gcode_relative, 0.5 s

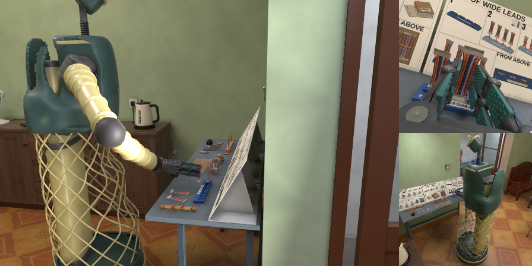R 641 -254 98, 98 -17 -11, -17 -99 2, 24. Base. Camera 745 -1822 675, -5 97 -24, 100 5 -2

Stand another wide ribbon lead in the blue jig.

G91 G1 X27.2 Y-9.6 Z-9.7 A0.1 B-4.6 C0.3 S14.3
